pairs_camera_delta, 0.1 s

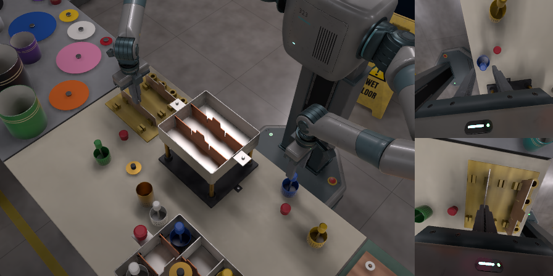R -268 -146 1592, 0 57 82, 71 -58 40, 1. L 283 100 1341, -1 57 82, -71 57 -41, 50. Base. Camera 2111, 1 -57 -82

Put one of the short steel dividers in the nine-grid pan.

R: position x=+0 y=-5 z=-7 rotation rx=-0.1 ry=-0.1 rz=+0.0 grip=-1 | L: position x=+0 y=+0 z=+0 rotation rx=+0.1 ry=+0.0 rz=+0.0 | base forward=+0 left=+0 turn_left=+0.0
